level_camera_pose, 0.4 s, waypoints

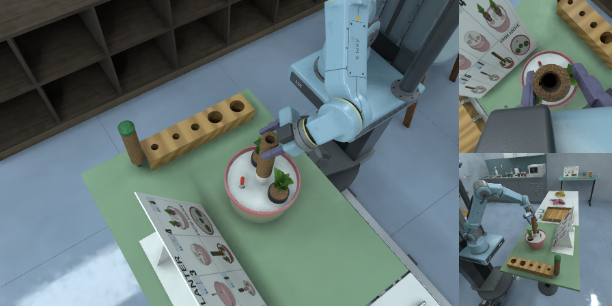R 101 740 439, -71 71 -3, -3 0 100, 53. Camera 1011, 2 86 51, 100 -2 0
R525685360429571497497500600053

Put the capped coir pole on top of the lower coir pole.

R532675358429571497497501600062
